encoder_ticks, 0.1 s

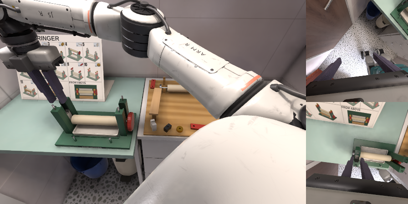R joints 103 10 -93 49 -80 98 90, 593 -103 1038, 0 0 -100, -77 -63 0, 26. L joints -12 129 43 110 135 -98 42, 336 285 1176, 0 0 -100, 0 -100 0, 128. Torso joints 359. Base. Head -48 42. Camera 127 -62 1334, 50 -55 -67, -74 -67 0
3220,2161,992,2601,1140,3164,3070,26,1914,3515,2532,3299,3586,938,2528,128,359,0,0,2048,1506,2526

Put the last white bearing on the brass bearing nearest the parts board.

3241,2187,1001,2635,1149,3185,3073,26,1914,3517,2533,3299,3587,939,2529,128,359,0,0,2048,1507,2526
